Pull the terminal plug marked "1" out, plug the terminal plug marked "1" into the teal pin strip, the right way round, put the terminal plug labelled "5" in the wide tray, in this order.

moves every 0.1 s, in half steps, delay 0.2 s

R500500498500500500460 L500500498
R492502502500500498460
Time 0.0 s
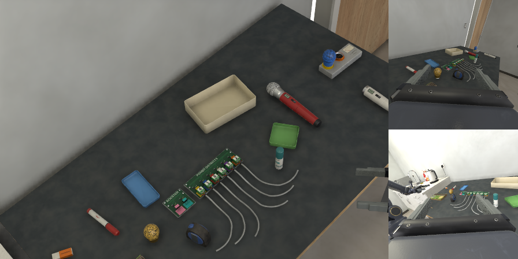C552 R577818440402507517518522596110e615767371 L443834389521509597598494480110e471767307

R478508509498502494460
R457518518496504490500
R437526527495508484500
R418534535493510478460
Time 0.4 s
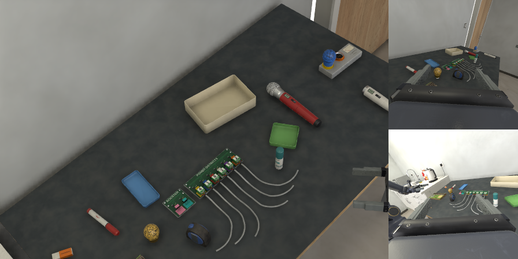C552 R573820442402511518520523595099e615767370 L443834389521509597598494480110e470767307

R412538536493510476460
R408542538493510476460
R406544540493512474467
R408542540493512474500
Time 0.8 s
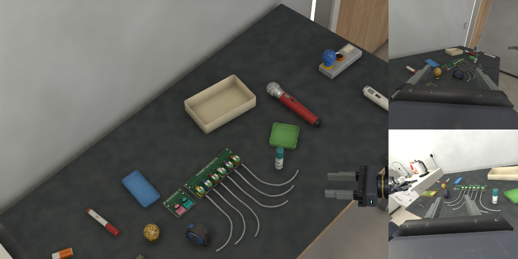C552 R555827449406527523529524593041e615767372 L443834389521509597598494480110e470767307

R408542540493512474500
R410544540491512474500
R408546540491512472500
R410546540491512472500
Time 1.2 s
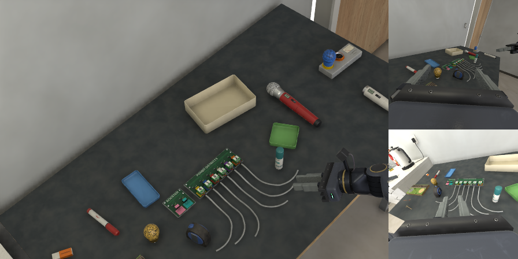C552 R536837457415545527540522589023e614768381 L443834389521509597598494480110e471767307

R410546540493514472500
R412548538493514472500
R414548538493512472500
R412550538491512470500
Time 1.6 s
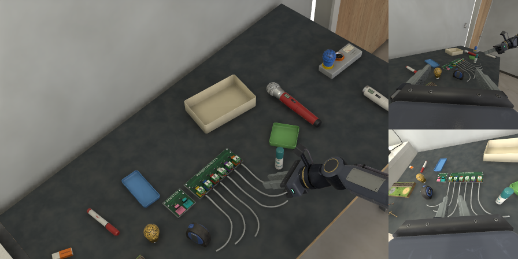C552 R520845464427561530550519584023e607770392 L443834389521509597598494480110e471767307

R416550536491514470500
R416550534491514468500 L502498498
R420552537491514468500
R424552535491514470500
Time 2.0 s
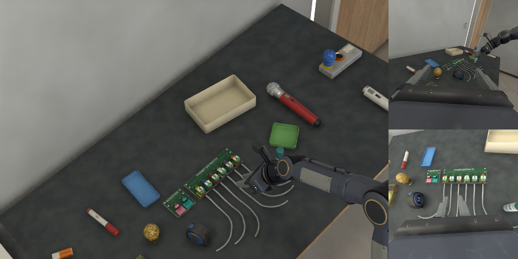C552 R499858473447579531562511578023e575774402 L442834389521509597598494480110e471767307

R433548531493512472500e362566504
R449536522495510478500e390562497
R463524512497506486500e422550497
R482512507498504492500e456530498
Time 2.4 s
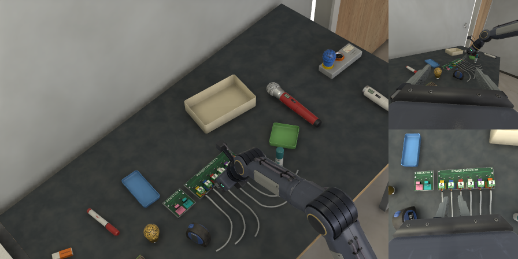C552 R486867479465589530569503573023e552783403 L442834389521509597598494480110e471767307

R494504504e480514499
hold
hold
hold
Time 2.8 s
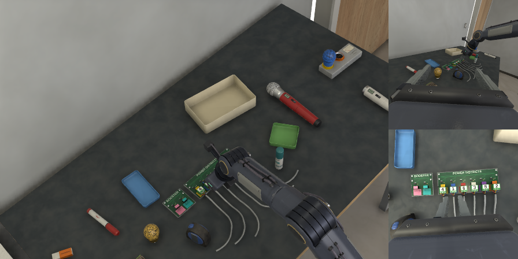C552 R482869481470591530571500571023e541790402 L442834389521509597598494480110e471767307

hold
hold
R504498498
hold
R504496500
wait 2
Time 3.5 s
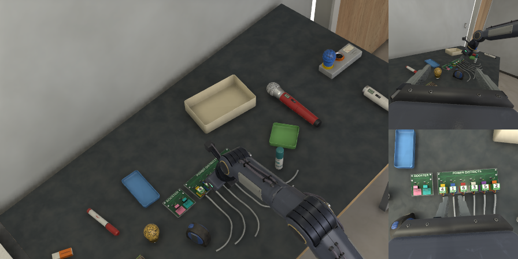C552 R482869480470591530571500571023e542790402 L442834389521509597598494480110e471767307

hold
hold
R502500498
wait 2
R496506504
R489514512
R483526519500502500500
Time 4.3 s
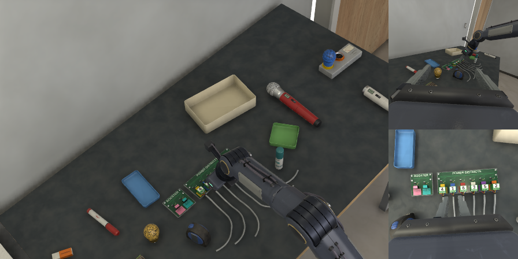C552 R482869481470591530571500571023e542790402 L442834389521509597598494480110e471767307

R481530523500504500500
R483528519
R487522513
R492520510
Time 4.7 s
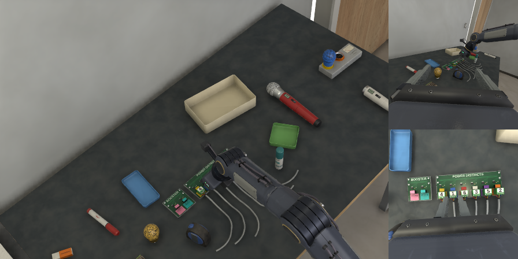C552 R479874484471591530572500570023e538796405 L442834389521509597598494480110e471767307

R494518506
R496516506
R498514504
hold
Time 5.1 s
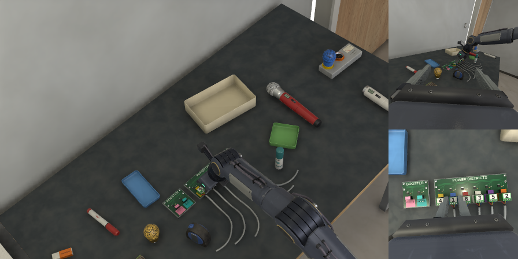C552 R476879486471591530572500570023e536801408 L442834389521509597598494480110e471767307

R502502500
R502498500
hold
R502498498500500500486
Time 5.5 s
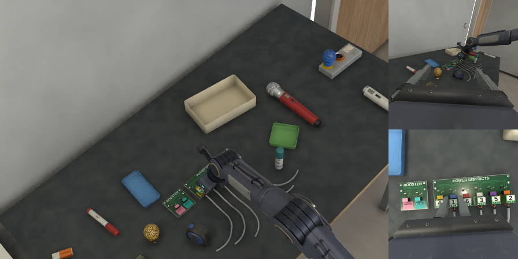C552 R476881487471591530572500570023e535802408 L442834389521509597598494480110e471767307

hold
hold
hold
hold
hold
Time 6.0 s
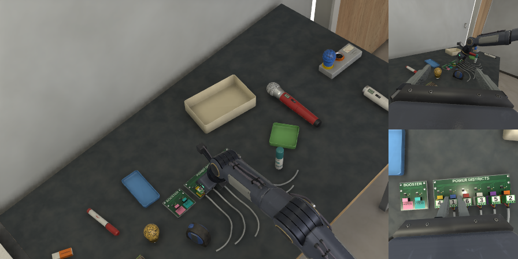C552 R476881487471591530572500570020e535802408 L442834389521509597598494480110e471767307

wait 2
R502490500
R502482500
R502474500
R500464498
R494454494
R489466484
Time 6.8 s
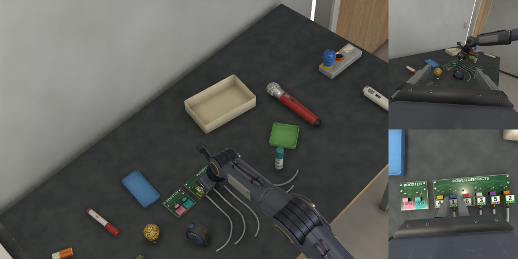C552 R476879487472591530572500570020e536801408 L442834389521509597598494480110e471767307

R469478469
R454492452
R444500442e454512450
R444502444e444522442
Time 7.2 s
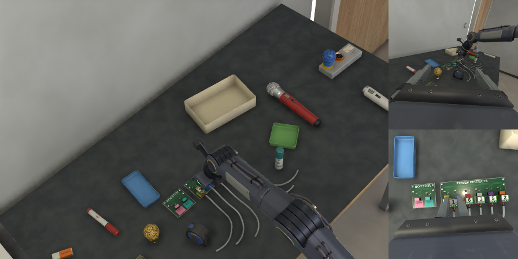C552 R471872483471591530572500570020e533799403 L442834389521509597598494480110e471767307

R456508456e454524454
R471516469e467522471
R489520486
R496518494
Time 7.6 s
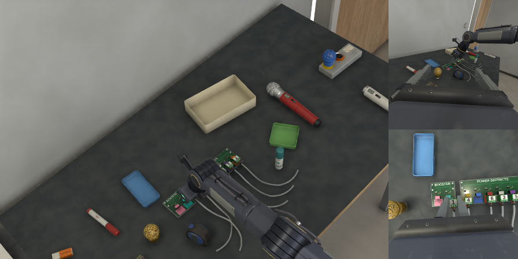C552 R461873473471591530572500570020e525802395 L442834389521509597598494480110e471767307

R502510498
hold
R502498498
hold
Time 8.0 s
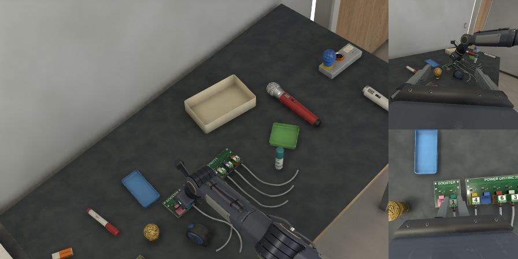C552 R459877471471591530572500570020e523805393 L442834389521509597598494480110e471767307

hold
R502504500
R502508500
R502512500
R502510498
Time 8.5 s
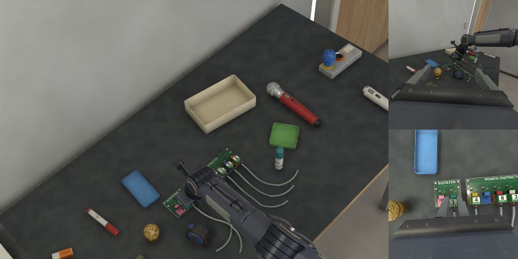C552 R459878471471591530572500570020e523805393 L442834389521509597598494480110e471767307

R504510498
R502510498
R502510498
hold
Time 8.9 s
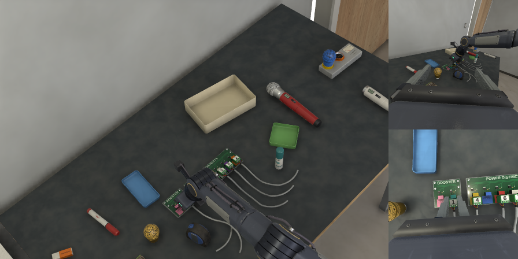C552 R459879471471590531572500570020e523805393 L442834389521509597598494480110e471767307

hold
R502510498
R502512498
R502516498
R502520498
R502522498
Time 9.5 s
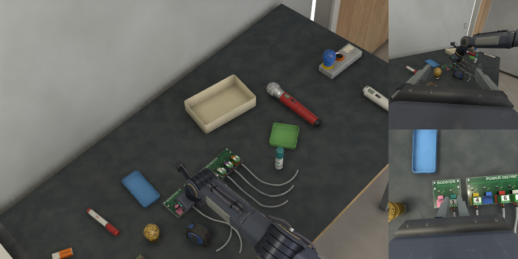C552 R459880471471590531572500570020e523805394 L442834389521509597598494480110e470767307

R502522498
hold
R502514498
R502508498
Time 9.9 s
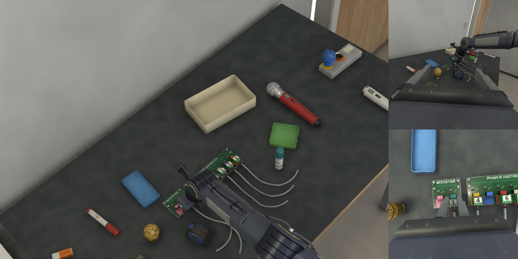C552 R459881471470590531572500569020e522806394 L442834389521509597598494480110e470767307

R502502498
R502498498
R502494498
hold
hold
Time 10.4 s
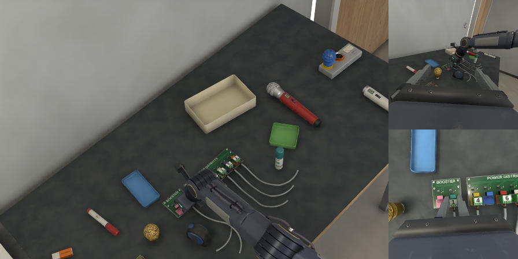C552 R459881471471591530572500569020e522806394 L442835389521509597598494480110e471767307

R502496498500500502510
R502498498500500502504
hold
hold
hold
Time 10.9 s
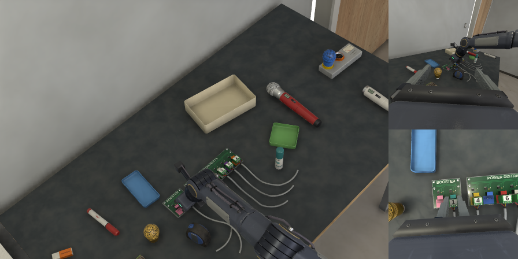C552 R459881471471591530572500569020e523806394 L442834389521509597598494480110e471767307

R502500498500500500500
hold
hold
hold
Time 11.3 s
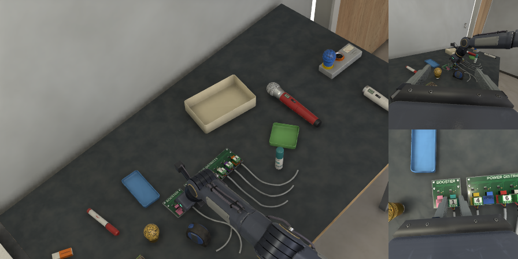C552 R459881471471591530572500569023e523806394 L442834389521509597598494480110e471767307

R504486498
R506474496
R506460494
R512456495
R528456507504500504500
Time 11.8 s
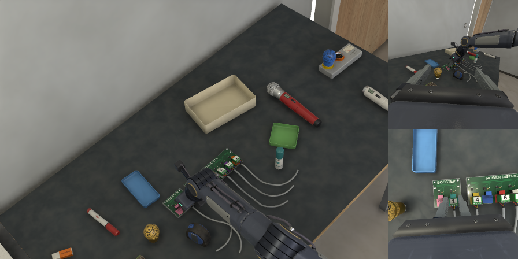C552 R460878471471591530572500569024e523803393 L442834389521509597598494480110e471767307

R545466524508500506500
R564480539510500508500
R578490551512500511500
R584496556513500513500
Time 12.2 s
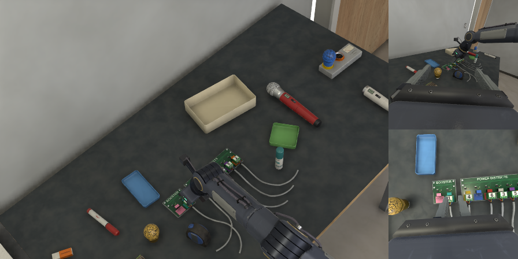C552 R466870474468589533572500570024e529796393 L442834389521509597598494480110e471767307

R586498556513500515500
R584496556513500515500
R586496558513502513500
R576496549514500511500
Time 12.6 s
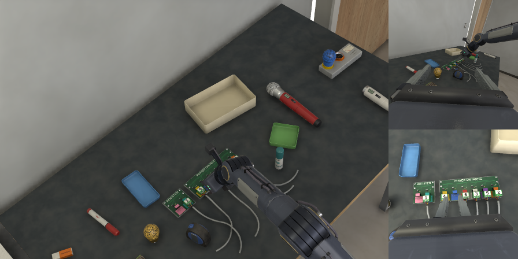C552 R483870486460582541572500570024e542788400 L442834389521509597598494480110e471767307

R568496543512500511500
R549496530508500508500
R529496519504500504500
R514498509502500502500
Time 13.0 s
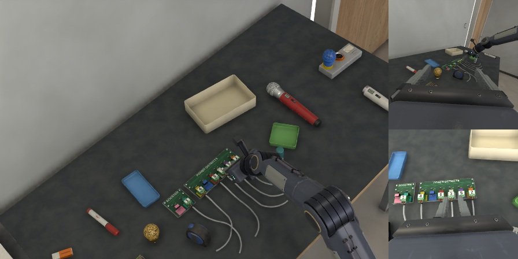C552 R497869496454574548572500569024e556785408 L443834389521509597598494480110e471767307

R506498502
hold
hold
hold
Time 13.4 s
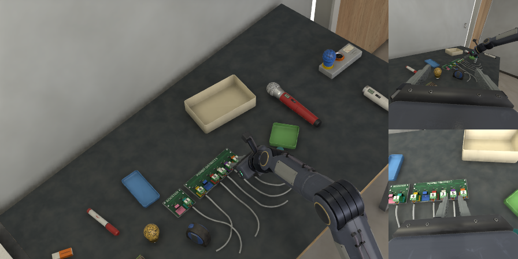C552 R500869498453573549572500569024e558785409 L442834389521509597598494480110e471767307

hold
R500500498
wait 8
R494508508
R485520515
R481530521
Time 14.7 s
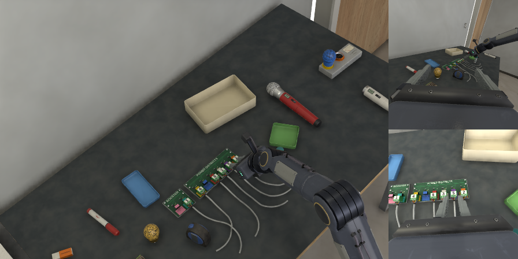C552 R500869498453573549572500569024e558785409 L442834389521509597598494480110e471767307

R481530523
R485528519
R489526512
R494522508
